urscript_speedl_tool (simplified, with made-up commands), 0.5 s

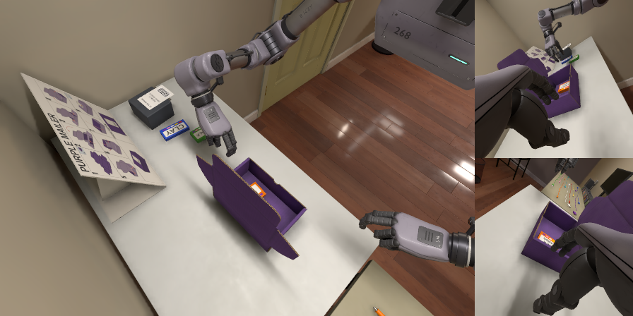R -22 626 444, 4 100 -7, 59 -8 -81, 83, tips 15 -2 124, 25 95 126, 5 96 125, -11 40 66, -27 38 60. L 362 579 159, -30 94 17, 82 35 -45, 52, tips 14 -13 124, 24 -80 126, 5 -81 125, -11 -40 66, -27 -38 59. Base. Camera 746, 4 85 52, 100 -4 0

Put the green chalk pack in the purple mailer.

right: speedl(in_tool([0.012, -0.228, -0.007, 0.07, 0.01, -0.15]), a=5)
right: rq_move(35)
right: set_thumb([0.000, 0.000, 0.000])
right: set_index([0.000, 0.000, 0.000])
right: set_middle([0.000, 0.000, 0.000])
right: set_ring([0.000, 0.000, 0.000])
right: set_little([0.000, 0.000, 0.000])
left: speedl(in_tool([0.000, 0.000, 0.000, 0.00, 0.00, 0.00]), a=5)
left: rq_move(116)
left: set_thumb([0.000, 0.000, 0.000])
left: set_index([0.000, 0.000, 0.000])
left: set_middle([0.000, 0.000, 0.000])
left: set_ring([0.000, 0.000, 0.000])
left: set_little([0.000, 0.000, 0.000])
set_base([0.000, 0.000, 0.000])
